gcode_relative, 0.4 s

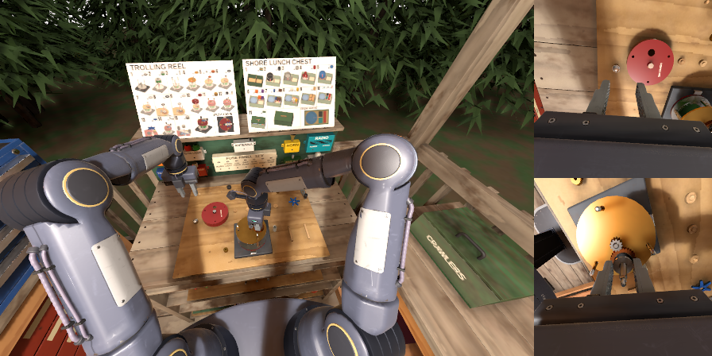R 414 -28 130, 0 0 -100, 97 -26 0, 28. L 554 232 184, 0 0 -100, 0 -100 0, 38. Base. Camera 55 -10 723, 71 -10 -70, -14 -99 0

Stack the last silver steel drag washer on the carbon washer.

T1 G91 G1 X-0.3 Y0.4 Z-8.4 A0.0 B0.0 C0.0 S0.1
